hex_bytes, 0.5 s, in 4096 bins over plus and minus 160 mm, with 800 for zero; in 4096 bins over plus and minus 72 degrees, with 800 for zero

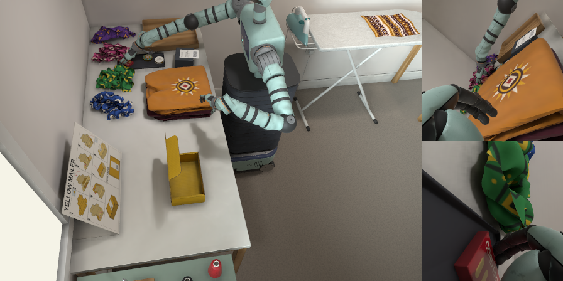R -469 1351 1570, -49 82 30, -58 -5 -81, 61, tips 12 2 105, 18 75 106, 4 76 106. L 33 1196 1080, -17 97 20, 61 26 -75, 60, tips 13 -3 104, 18 -75 106, 3 -76 105. Base. Camera 1368, 3 81 59, 100 -4 0

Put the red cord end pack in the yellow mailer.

8008008008008008009A18088907F57FD7867F48007AE7F0800800800800800800402800800800800800800800800800800800800
